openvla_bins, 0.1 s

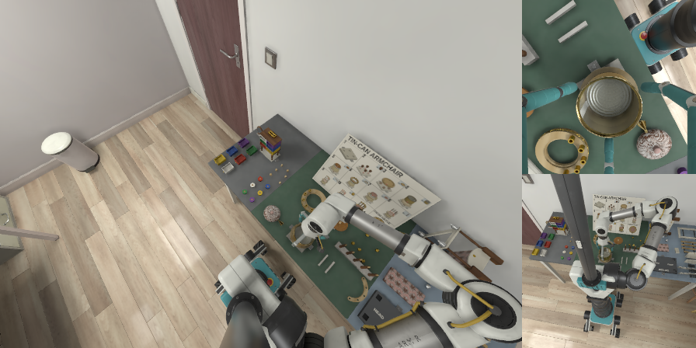R 198 273 854, 1 45 90, -95 -29 15, 110, tips 0 -61 199, 53 31 199, -53 31 199. Base. Camera 1778, 0 -45 -89

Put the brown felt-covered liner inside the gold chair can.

129 124 120 130 128 121 136 128 132 128 125 126 128 131 126 128 128 128 128
